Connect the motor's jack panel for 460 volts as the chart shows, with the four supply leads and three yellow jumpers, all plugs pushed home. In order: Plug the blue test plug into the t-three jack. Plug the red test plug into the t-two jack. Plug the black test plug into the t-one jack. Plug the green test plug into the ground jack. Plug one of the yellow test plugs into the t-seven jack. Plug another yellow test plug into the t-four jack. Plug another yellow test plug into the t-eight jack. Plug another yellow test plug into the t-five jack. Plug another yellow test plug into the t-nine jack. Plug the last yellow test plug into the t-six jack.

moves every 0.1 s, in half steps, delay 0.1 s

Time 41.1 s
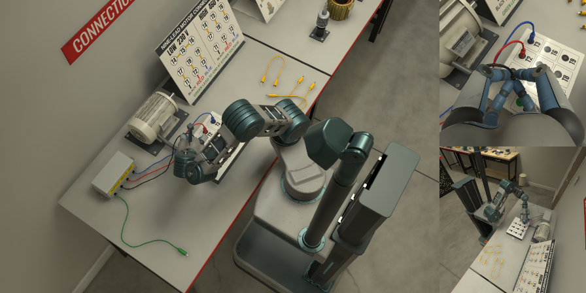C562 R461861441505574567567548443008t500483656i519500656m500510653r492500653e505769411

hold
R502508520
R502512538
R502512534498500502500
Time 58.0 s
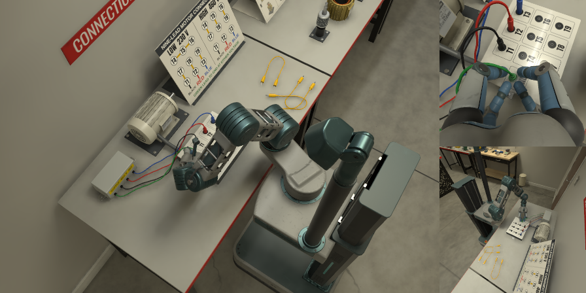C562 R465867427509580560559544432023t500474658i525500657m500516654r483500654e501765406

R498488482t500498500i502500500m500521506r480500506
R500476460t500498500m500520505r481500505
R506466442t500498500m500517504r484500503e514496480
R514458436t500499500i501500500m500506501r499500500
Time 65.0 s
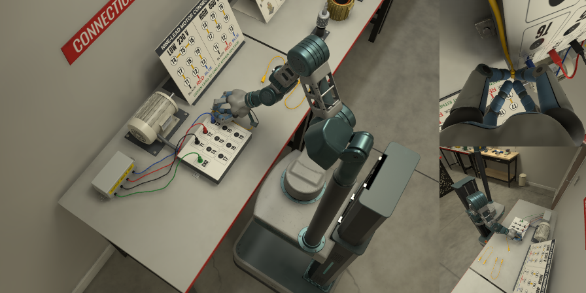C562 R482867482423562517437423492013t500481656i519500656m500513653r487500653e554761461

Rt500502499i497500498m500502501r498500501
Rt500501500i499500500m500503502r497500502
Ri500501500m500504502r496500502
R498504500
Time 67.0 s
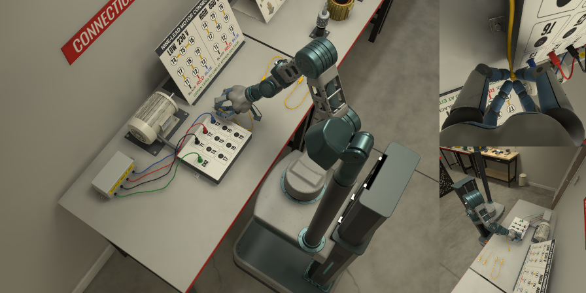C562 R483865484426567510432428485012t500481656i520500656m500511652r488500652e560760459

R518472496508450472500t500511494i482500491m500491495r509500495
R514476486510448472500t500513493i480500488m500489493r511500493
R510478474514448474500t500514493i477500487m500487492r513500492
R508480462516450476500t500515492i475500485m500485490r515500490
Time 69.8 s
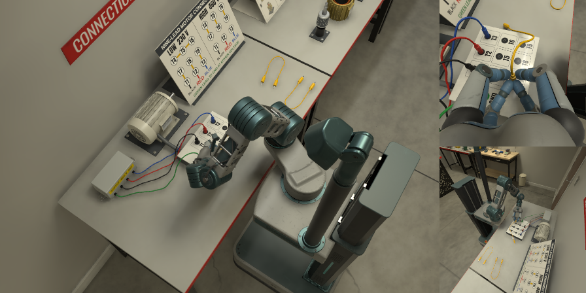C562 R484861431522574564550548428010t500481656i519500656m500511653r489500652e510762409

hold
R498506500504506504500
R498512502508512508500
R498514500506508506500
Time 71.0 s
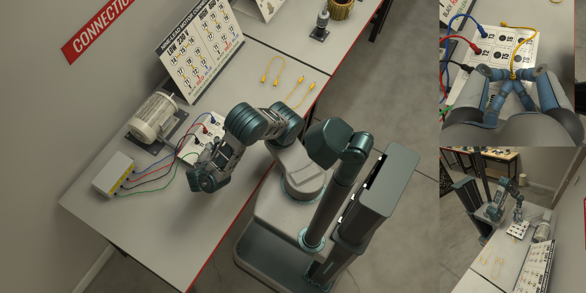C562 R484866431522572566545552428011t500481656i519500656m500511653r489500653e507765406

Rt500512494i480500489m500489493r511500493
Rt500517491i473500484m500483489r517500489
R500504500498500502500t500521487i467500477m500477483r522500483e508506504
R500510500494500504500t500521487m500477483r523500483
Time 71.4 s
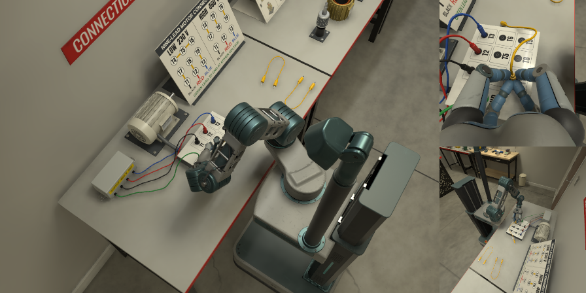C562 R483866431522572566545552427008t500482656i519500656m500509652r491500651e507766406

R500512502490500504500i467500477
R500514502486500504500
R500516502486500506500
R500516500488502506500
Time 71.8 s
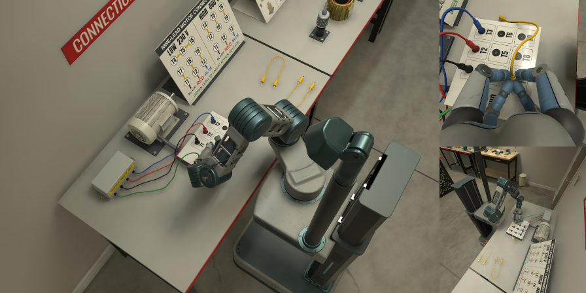C562 R484868431520577560543549424007t500483655i518500655m500509651r491500651e510765410

hold
R498514500
hold
hold
R500508500
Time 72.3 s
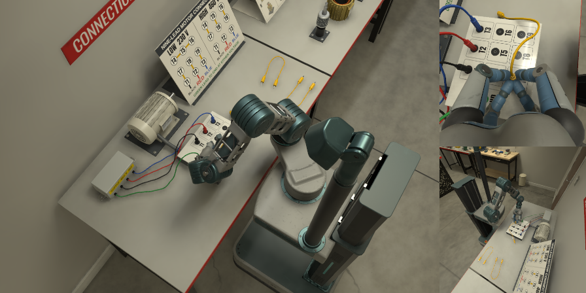C562 R484868431520579558541547422007t500483655i518500655m500509651r491500651e511764412

R500502500t500516491i474500484m500483488r517500488
Rt500505497i491500495m500494496r506500496
Rt500499500i501500500m500501500r499500500
R500502500t500498500i502500500m500502500r498500500
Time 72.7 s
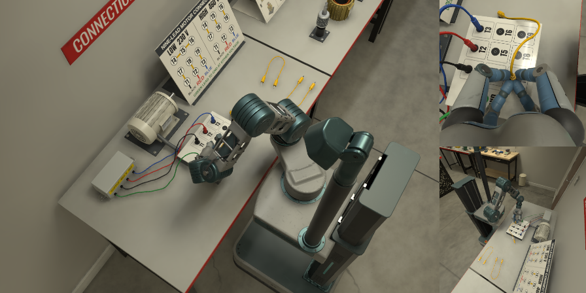C562 R484868431519579557541547422009t500482655i519500655m500510652r490500651e512764412

R500500500t500500499i500500499
R500492498t500498500i501500500m500501500r499500500
R498480494t500498500i502500500m500502500r498500500
R496464486t500498500
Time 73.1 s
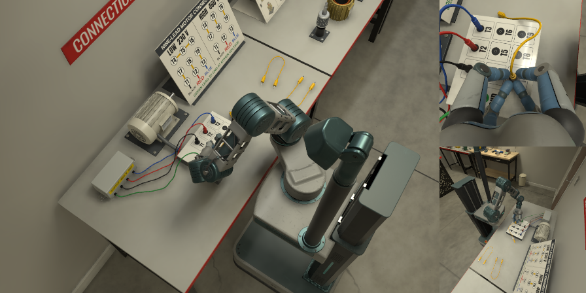C562 R483867431519580557541546422015t500479655i522500656m500512652r488500652e512763412

R494452482m500503500r497500500
R494448480t500498501i502500501m500508503r492500503
R494452482t500497502i503500501m500510504r490500504
R496472488t500496502i504500501m500510504r490500504
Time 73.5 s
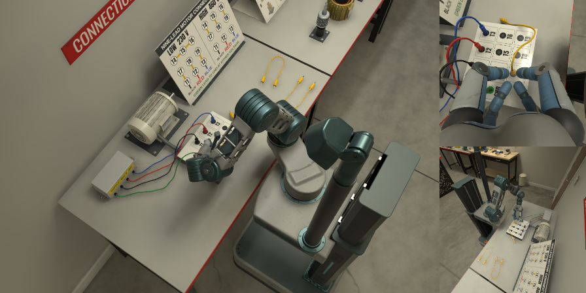C562 R482857427519580557541546421022t500477655i524500656m500517654r483500653e515760413

R498490496i503500501m500507503r493500503
Rt500498501m500505502r495500502
hold
R500496500500502502500
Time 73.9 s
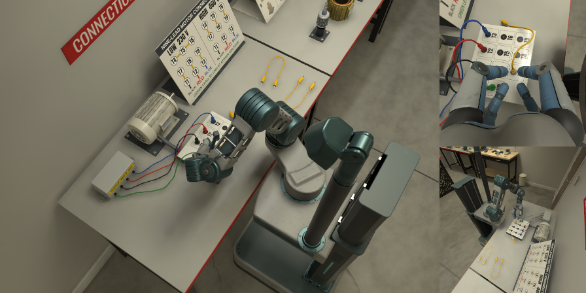C562 R482854426519580557541546421033t500473657i527500657m500525657r475500657e515759413

R498476502496518512500
R498454508492536526500m500501500
R504440524490558540500
R510438540488574550500
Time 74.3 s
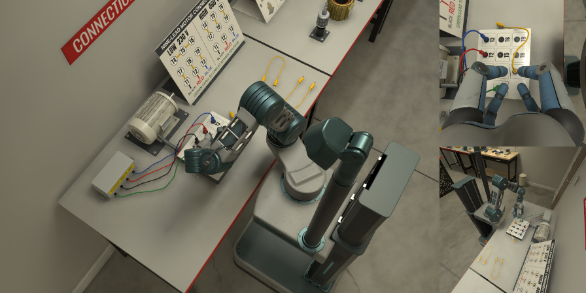C562 R481848427518584550520547414035t500473658i527500657m500527658r473500657e518756417

R518450560488584552500
R524468576486588550500e602490562
R530488588486590546500
R536504596486592546500
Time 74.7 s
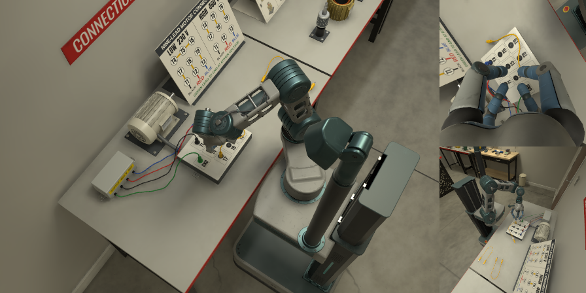C562 R485839438511593535458536417036t500473658i527500657m500527658r473500657e538752432

R538518596486592544500
R540528594486592544500
R540538588486592544500
R538548582484592544500
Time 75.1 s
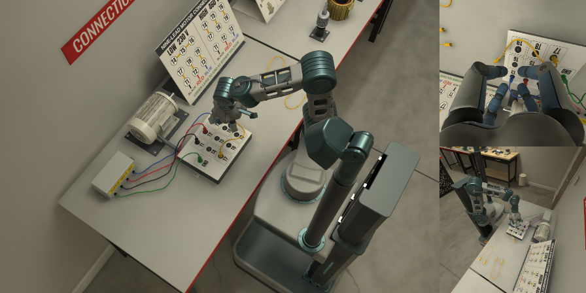C562 R493844460497598521404503472036t500473658i527500657m500528658r473500657e558751438

R534556576482590546500
R532562572482590548500
R530564568480586548500
R528564566480578546500
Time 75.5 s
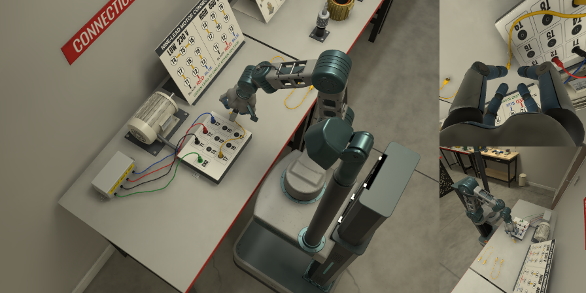C562 R500856476477596518412472539036t500473658i527500657m500528658r473500657e567751439

R522554556484564540500e504518520
R514542540488546530500
R506524520494524518500
hold
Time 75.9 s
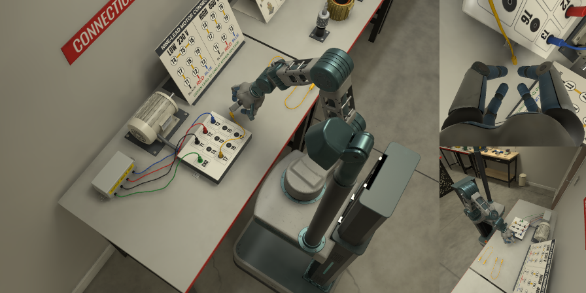C562 R504866487461590521446459574036t500473658i527500657m500528658r473500657e568754443

hold
hold
R486522496498496498500
R472544494496492498500
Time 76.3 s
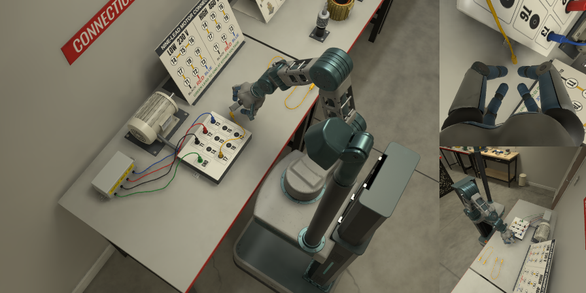C562 R503867487460589521447459574036t500473658i527500657m500528658r473500657e568755443

R468552494
R474544494m500499500
R486526496500500500500t500504498i495500498m500494498r505500498
R496512500t500505500i496500500m500495500r504500500
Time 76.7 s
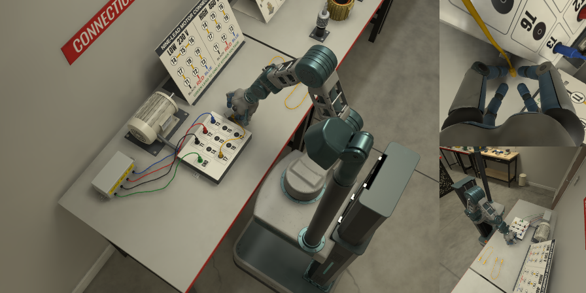C562 R497877486460590518444460573035t500473658i527500657m500527657r473500657e559759450

R500504502
R500504500t500508501i492500501m500492501r508500501
Rt500502499i496500499m500496499r504500499
R500504498t500505497i490500496m500490496r509500496
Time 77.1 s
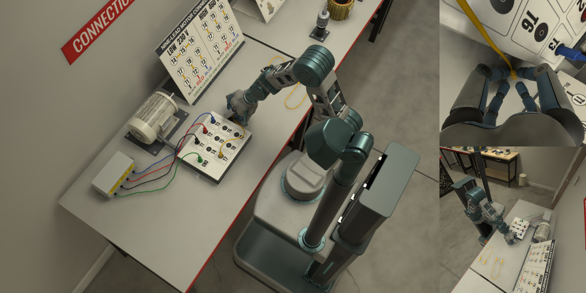C562 R497878486460590518444460573021t500480658i522500658m500520658r480500657e557760451

R500504500t500507495i484500491m500487492r512500493
Rt500509495i484500491m500487492r512500493
Rt500509496i484500492m500491495r510500495
Rt500507498i487500494m500497499r504500499
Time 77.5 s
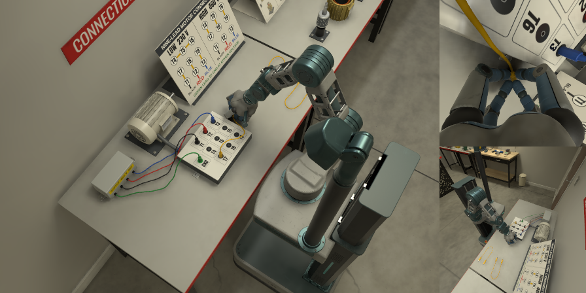C562 R497878486460590518444460573010t500481655i520500656m500510652r489500652e557760451

Rt500503500i493500497m500502502r498500502
Rt500502500i494500498m500503502r497500502
R500498502498500500500i493500497
R500480512494506498500
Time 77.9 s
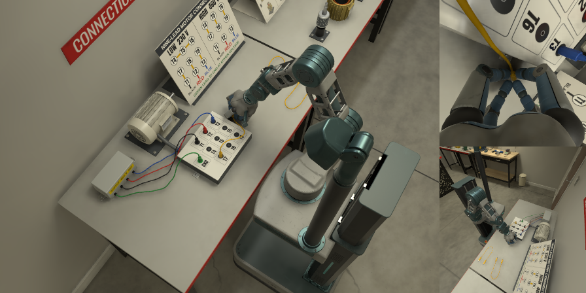C562 R497878486460590518444461573012t500481657i521500657m500512654r487500654e557760451

R500458522488514496500
R492442516480520496500
R482438502476522496500t500504498i492500496m500499499r501500499
R476440486472524498500t500505497i490500495m500498498r502500498
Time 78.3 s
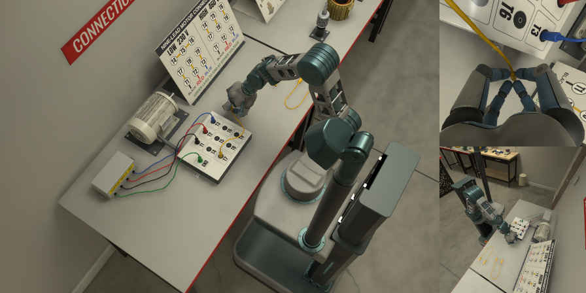C562 R496869489464592512452470583013t500480657i521500657m500513654r486500654e560758450

R470442472470522500500t500506497i488500495m500496498r504500498
R466440468470522502500t500507497i487500494m500495498r505500498
R464436470470520504500t500508496i485500493m500494497r506500497
R464430472470520506500t500509496i484500492m500493496r507500496
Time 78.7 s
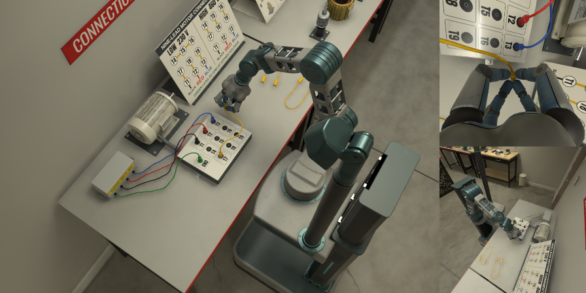C562 R490856483464593499467489594011t500481656i520500657m500511653r489500653e562755449

R466428476468518506500
R468436474468518506500
R470446472468516506500
R472464464466516506500
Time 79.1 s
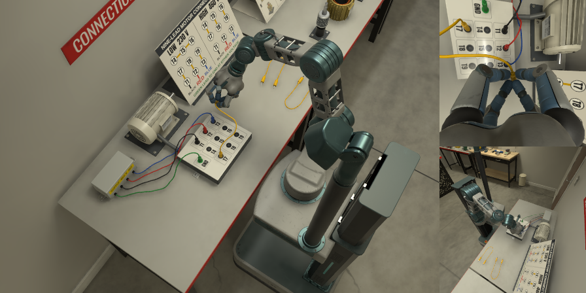C562 R483841477459590483481509598009t500481656i520500657m500510652r489500652e562754451

R474482458466516506500e488512522
R478508444464514506500e490514518
R484530434466514508500
R488552428468512508500
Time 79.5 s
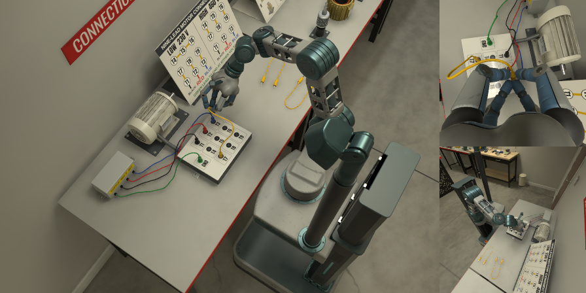C562 R478838468454583469490530595009t500481656i520500657m500510652r489500652e560756454

R492566426470510506500
R496574428474508504500
R498576434478508504500t500510496i483500492r507500497
R502566446484506504500
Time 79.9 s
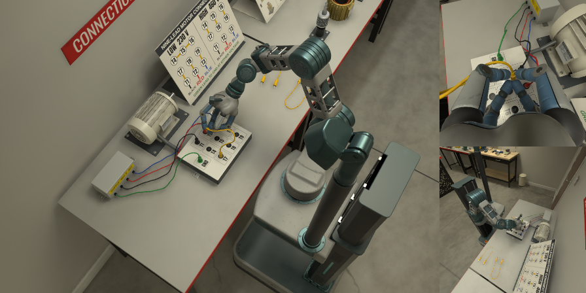C562 R476853450447572455496551586009t500482656i520500657m500510652r489500652e555759457

R504550460490504502500
R502528478494502502500
Rt500508496i485500493m500495498r505500497
Rt500505498i491500496m500500501r499500500
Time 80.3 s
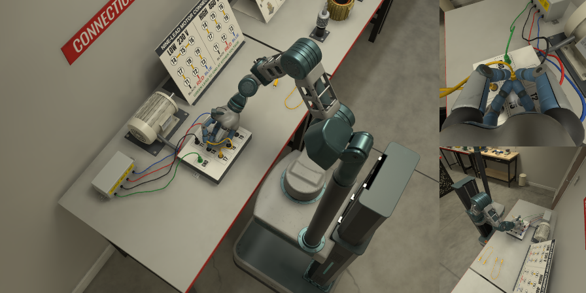C562 R476862443445568451497557582009t500482656i520500657m500510652r490500653e549763460

Rt500504499i492500497m500502502r498500501
hold
R498506496
R494510494500502498500m500499500r501500500e494510498
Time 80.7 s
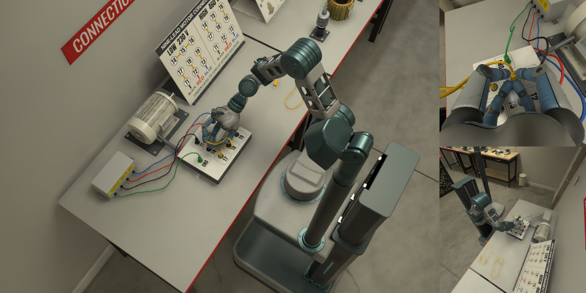C562 R476862443445568451497557582012t500481657i521500658m500512654r487500654e549763461

R494512494
R500510496
R500510500
R500508500
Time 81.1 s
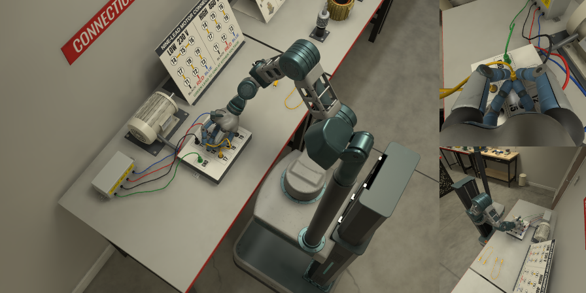C562 R475864442445568452498557582012t500481657i521500658m500512654r487500654e548765460

R502506502
R502506502
hold
R500504500t500507497i489500495m500497498r503500498
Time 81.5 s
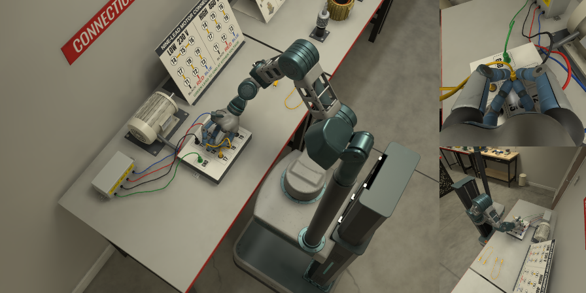C562 R475865443445568452498557582012t500481657i521500658m500512654r487500654e548766461

Rt500508497i487500494m500495498r505500498
Rt500509496i485500493m500494497r507500497
R500504500t500512494i480500490m500490494r511500494
R502508502502500496500t500520489i469500481m500479486r521500486
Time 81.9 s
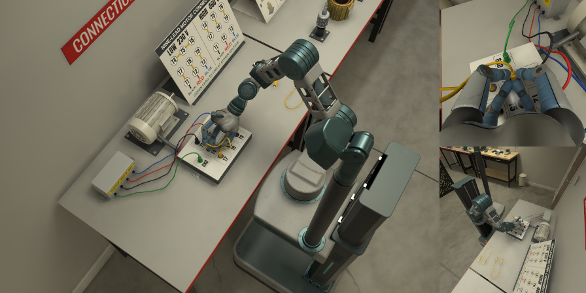C562 R475865443445568452498557582009t500482657i520500657m500510654r489500654e548766461

R502514502504500492500t500525485i462500474m500473480r527500480
R502516500510502488500m500474480r527500480
R502514500514502482500i462500473
R502518500512502482500
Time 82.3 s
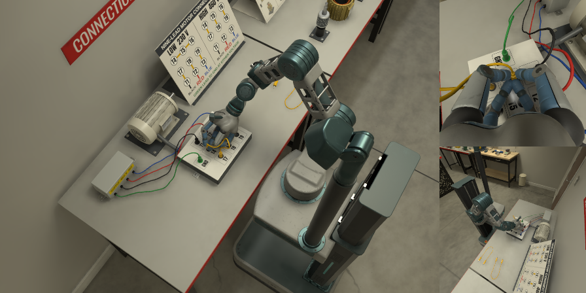C562 R476867443448573455501553585006t500483656i519500657m500508653r491500653e547765460

R502522500510502484500
R502522502
R502514500504502494500
hold
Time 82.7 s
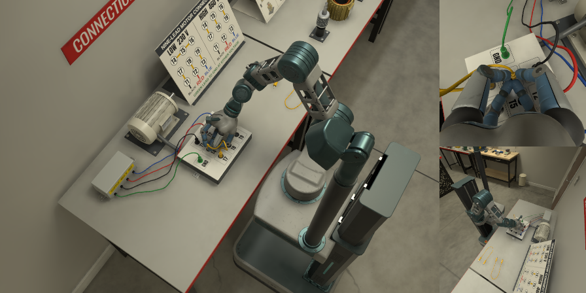C562 R476868443453578459505549587005t500484656i520500657m500508653r491500653e546762456

hold
R500508500t500518490i468500480m500481486r520500486
R500504500t500516492i471500483m500484489r517500489
R500502500t500511495i478500488m500491494r510500494
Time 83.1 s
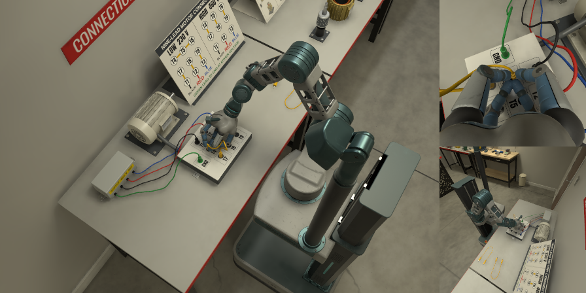C562 R476868443453579460506548587005t500484656i520500657m500508653r491500653e547762456

Rt500500499i493500496m500505501r496500501
Rt500493501i503500499m500515504r486500504
Rt500492501i504500500m500515504r486500504
R498502498500500498500t500492502i504500500
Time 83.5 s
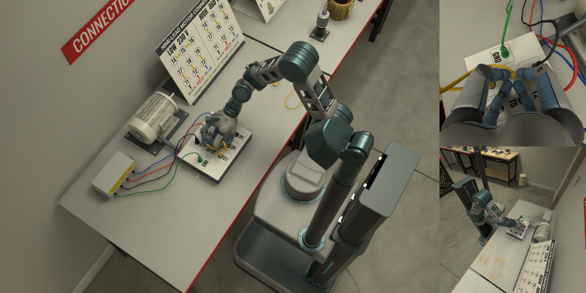C562 R476868443454579460507548587016t500480656i522500657m500514654r485500654e547762456

R500502498t500492501i506500500m500514504r487500503
R504496502t500493501i504500500m500516504r486500503
R510484506m500517505r485500504
R520472518t500497500m500516504r488500503
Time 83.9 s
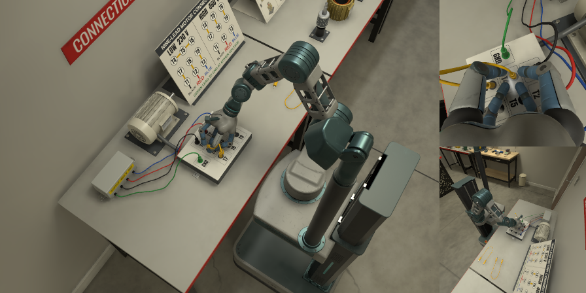C562 R476866443454579460507548587033t500471658i527500657m500523655r475500656e547761455

R530462528m500511503r497500501
R544462540t500501500m500499500r503500499
R554468548t500503500m500494499r505500499
R554476548m500493499
